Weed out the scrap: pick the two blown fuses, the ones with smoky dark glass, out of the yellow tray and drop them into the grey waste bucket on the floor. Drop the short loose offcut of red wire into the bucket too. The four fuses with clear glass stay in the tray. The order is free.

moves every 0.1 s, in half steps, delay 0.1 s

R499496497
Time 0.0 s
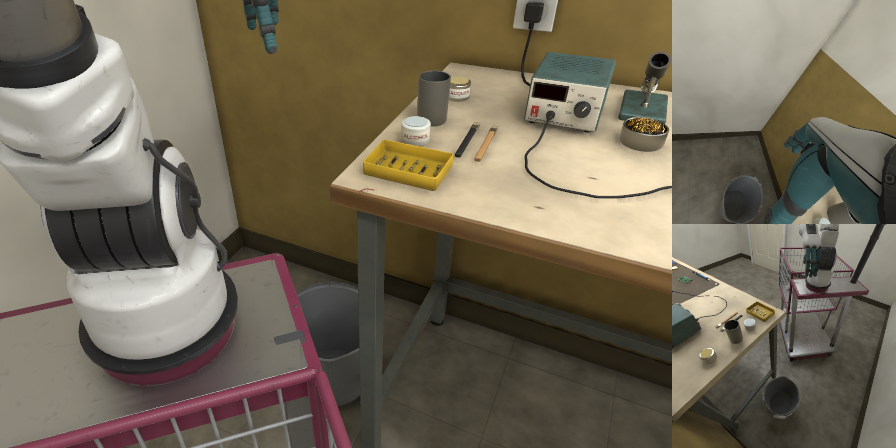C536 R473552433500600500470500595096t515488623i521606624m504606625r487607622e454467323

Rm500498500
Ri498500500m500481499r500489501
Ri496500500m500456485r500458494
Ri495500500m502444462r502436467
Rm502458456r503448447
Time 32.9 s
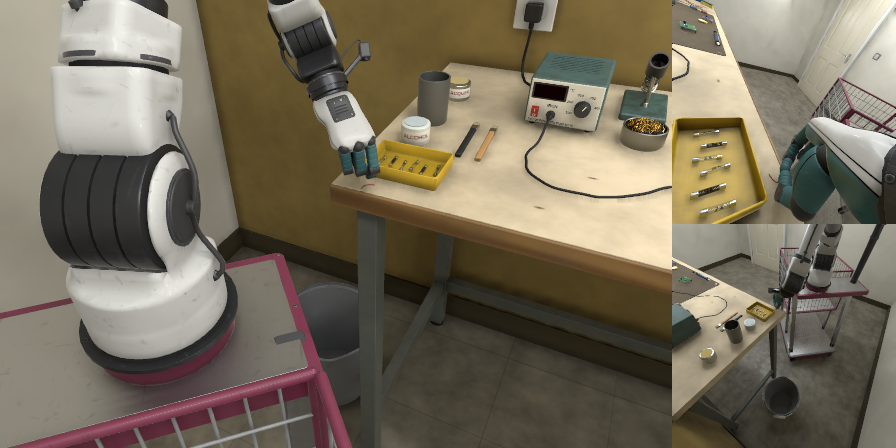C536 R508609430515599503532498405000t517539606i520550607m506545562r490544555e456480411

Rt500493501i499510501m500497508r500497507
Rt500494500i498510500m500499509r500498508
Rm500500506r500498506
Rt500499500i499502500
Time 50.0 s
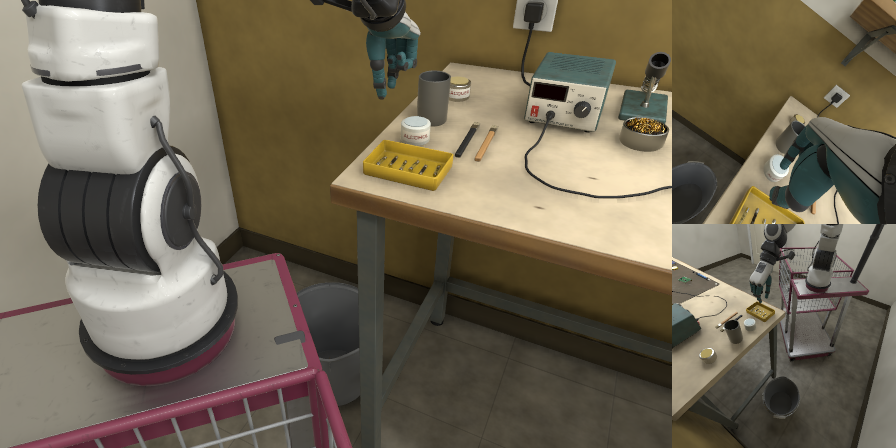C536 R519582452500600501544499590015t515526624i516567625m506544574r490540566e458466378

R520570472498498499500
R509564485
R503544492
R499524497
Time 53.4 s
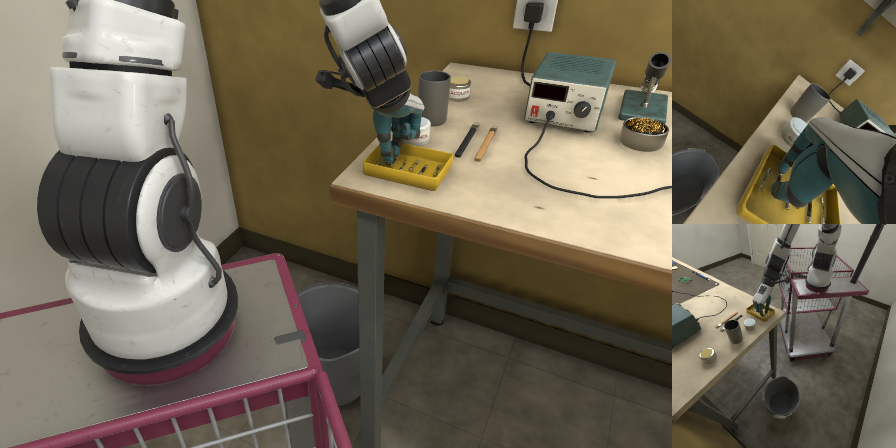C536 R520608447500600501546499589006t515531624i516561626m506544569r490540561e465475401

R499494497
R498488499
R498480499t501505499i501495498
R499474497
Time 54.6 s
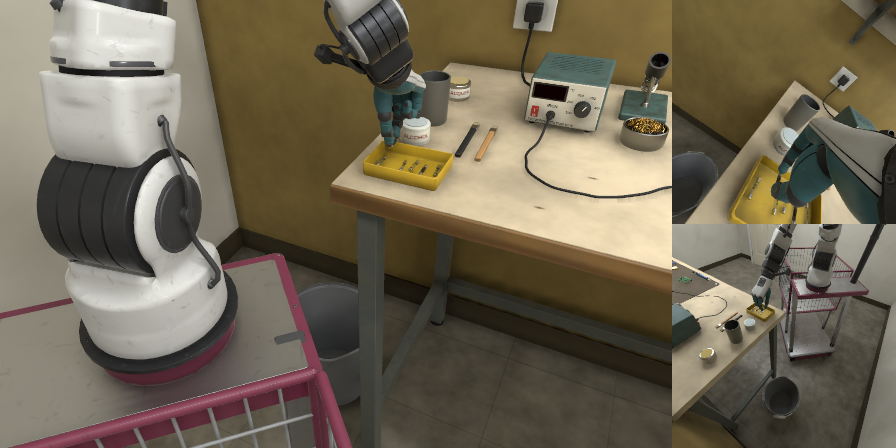C536 R520599447500600501546499589006t515531625i516560625m507544568r490541560e463470390

hold
R498502499
R498508499
R498516499
R499522497
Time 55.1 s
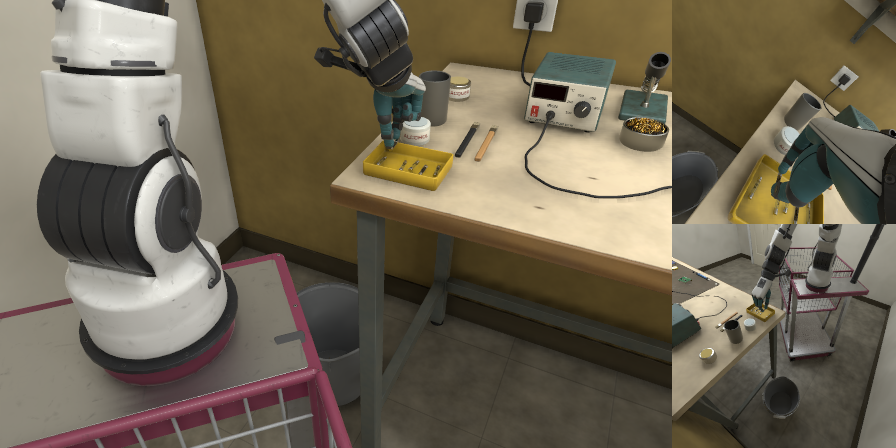C536 R520601447500600501546499589006t515531625i516560625m507544568r490541560e463471393

R498526496
R498524496
R498518499
R498510499
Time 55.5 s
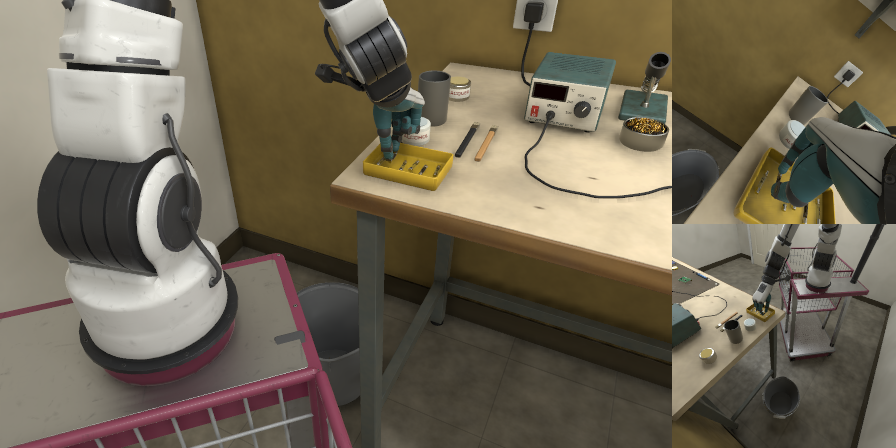C536 R520607447500600501546499589006t515531625i516560625m507544568r490541560e464475400

R499506497
R499502497
hold
Ri500496499r500500501
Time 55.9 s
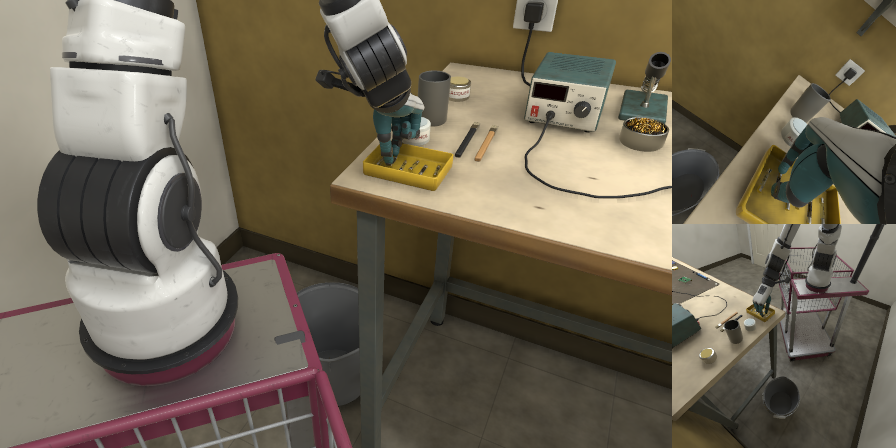C536 R520608447500600501546499589006t515531625i516560625m507544568r490541560e465475401

Rt501503499i500499500m500500502r500500502
Rt500499499i499504500m500499504r500499504
Rt500495500i499507500m500499504r500499505
Ri499507500m500499504r500499504
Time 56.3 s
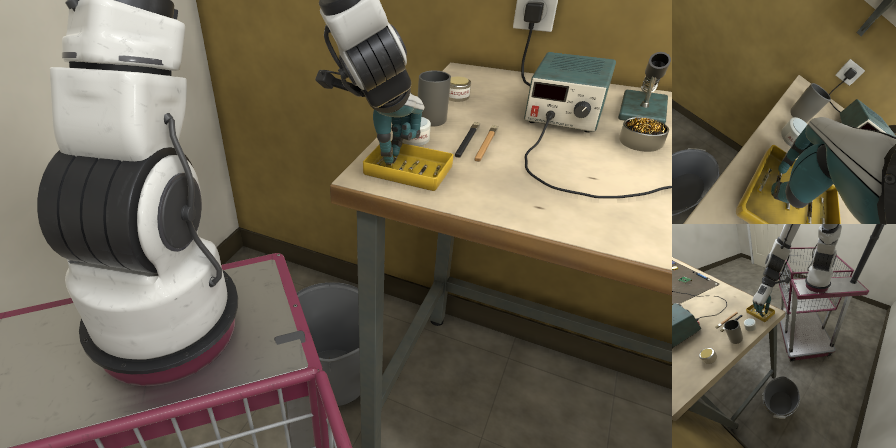C536 R520608447500600501546499589008t515530624i515563625m507543571r490541564e465475402

Rm500500502
Rt500497500m500500502
Rt500499500
hold
R502498497
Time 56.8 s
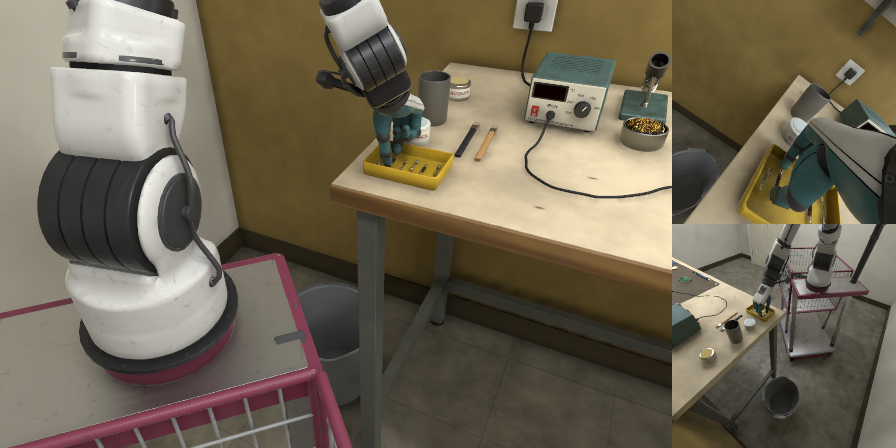C536 R520608447500600501546499589015t515526624i515568625m507543574r490540566e465476402

R505498496
hold
hold
R499496497
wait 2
R499496497500498500500e508500495
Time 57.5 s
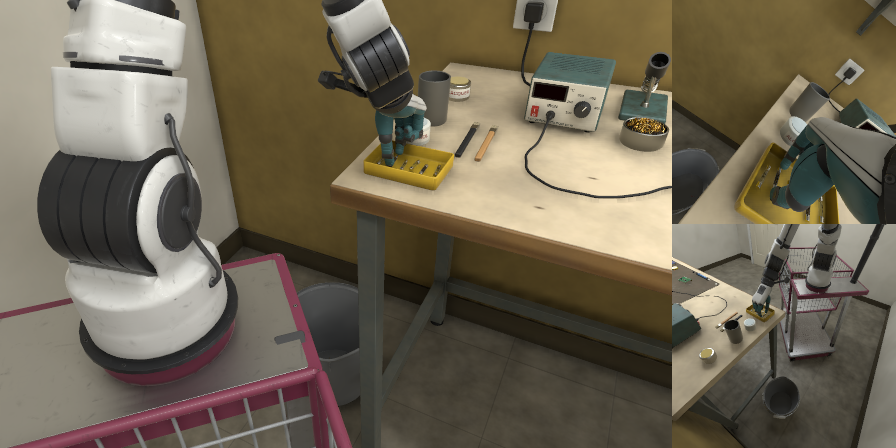C536 R521608447500600501546499589015t515526624i515568625m507543574r490540566e465476402

Rt500506500i500495500
R499496497
Rt500506500i500494500
Rt501505500i501494500
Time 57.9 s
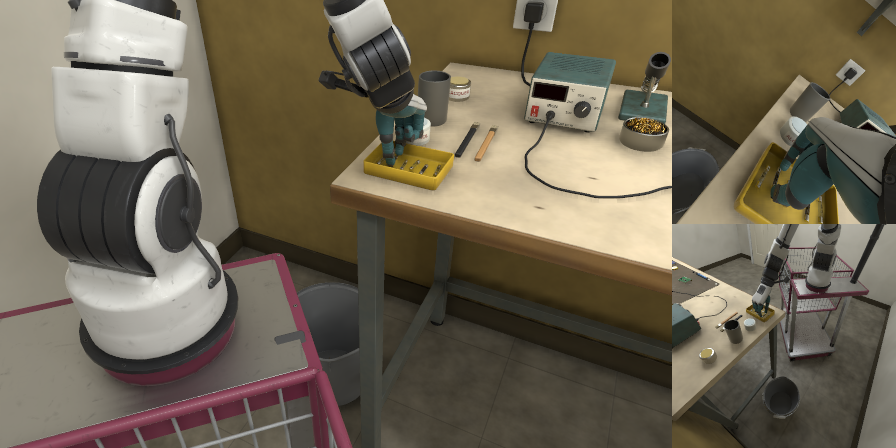C536 R521608447500600501545499589009t515530625i515565626m507543574r490540566e466475401

Rt501505500i501494500
Rt500505500i500499500
Rt500501499i500497499
Rt500505498i501493498m500500498r500500499
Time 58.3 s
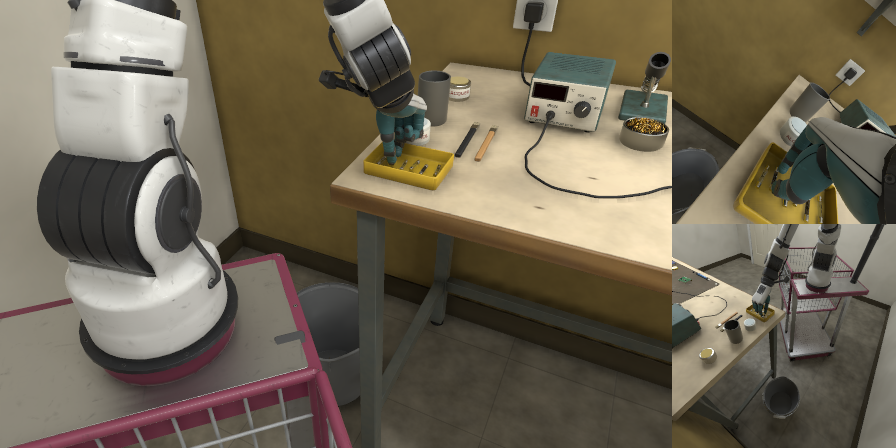C536 R521608447500600501545499589003t515534625i516561626m507543574r490540566e466475401

Ri501492498m500500497r500500497
Rm500500497
Rm500500497r500500497
Rm500500497r500500497
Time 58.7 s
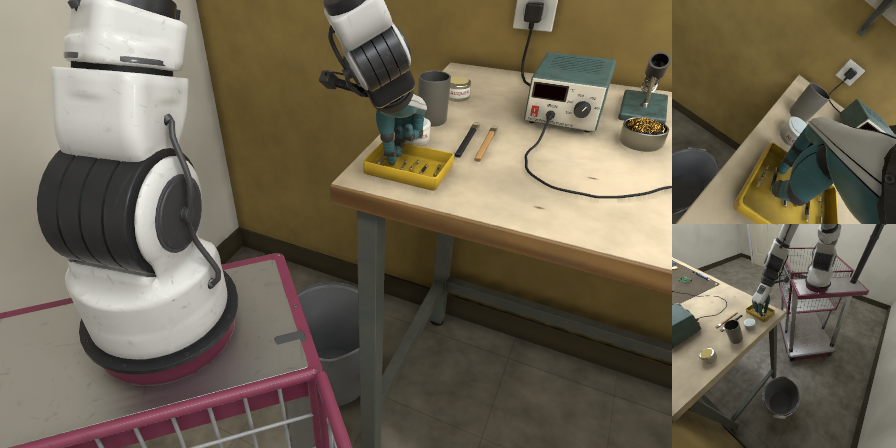C536 R521608447500600501545499589004t514533625i515560626m507543572r490540563e466475401

Rm500500497
hold
R499494497m500501498r500501499
R499490497
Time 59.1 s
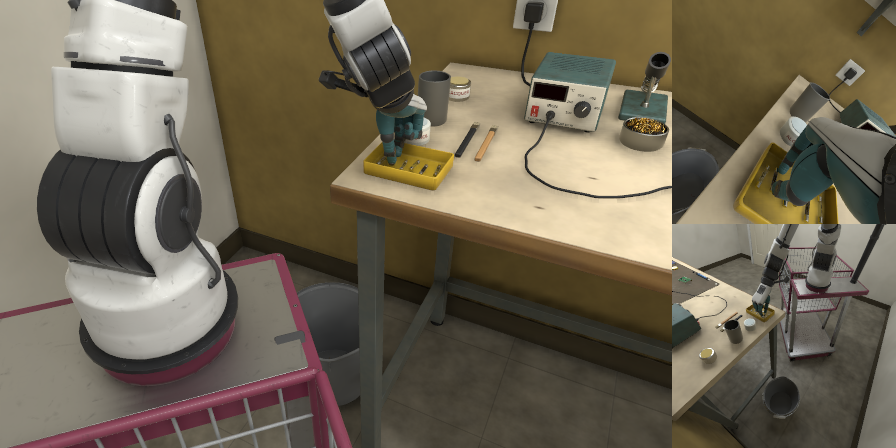C536 R521608446500600501545499589004t514533625i515560626m507544568r490540560e466475401

R499484497
R499478497
R498474499
R498472499
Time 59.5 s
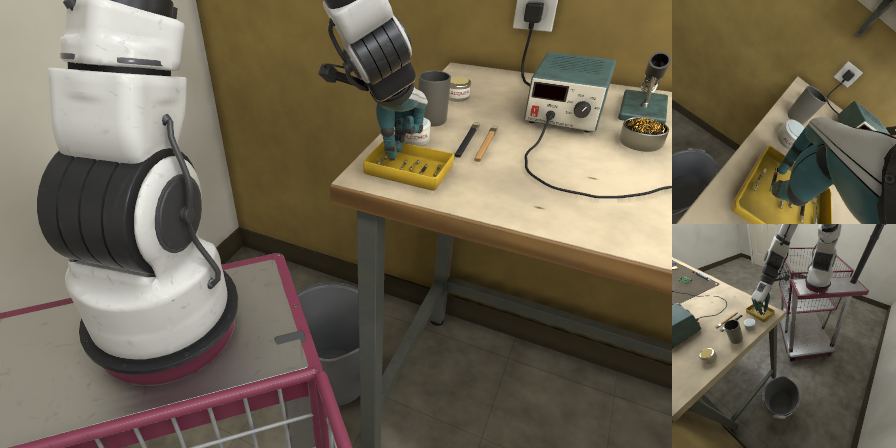C536 R521604446500600501545499589000t515537624i516555625m507544567r490541560e465473397

R499472497t500503499m500500499r500501499
R499476497t500500501i500500501m499499507r500499506
R498484499t500500501i500499501
Rt500501501
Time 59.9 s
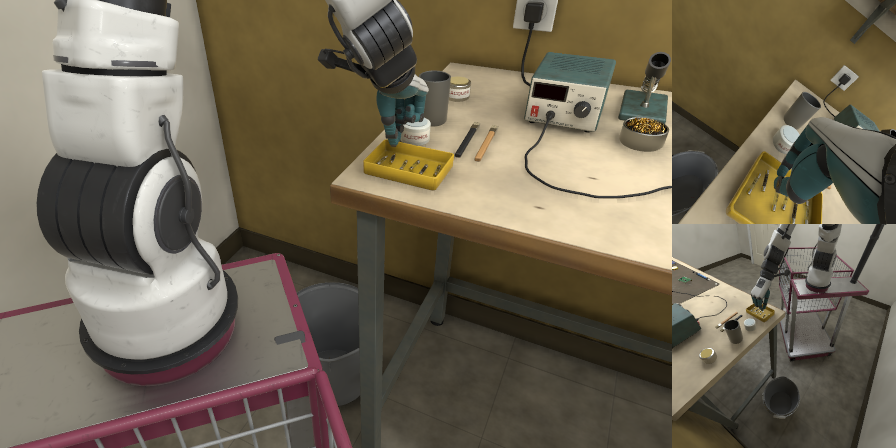C536 R521600446500600501545499589000t515538623i516554625m506543570r490541562e464471392

R499496497t500503500i500497500
Rt500504500i500497500
Rt500500501i500500501
R500498500500494500500t500487500i499514499
